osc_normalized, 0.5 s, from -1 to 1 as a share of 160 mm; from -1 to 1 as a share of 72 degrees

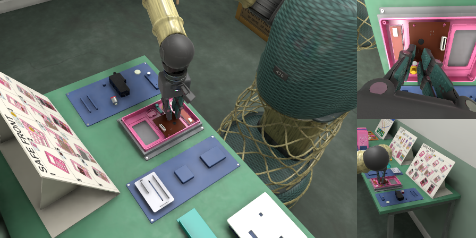R 595 -91 44, -1 0 -100, 95 -32 -1, 16. Camera 1017 394 799, -43 -46 -78, -79 60 8

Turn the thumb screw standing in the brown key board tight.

[-0.069, -0.014, -0.004, 0.008, -0.002, 0.790, 0.71]
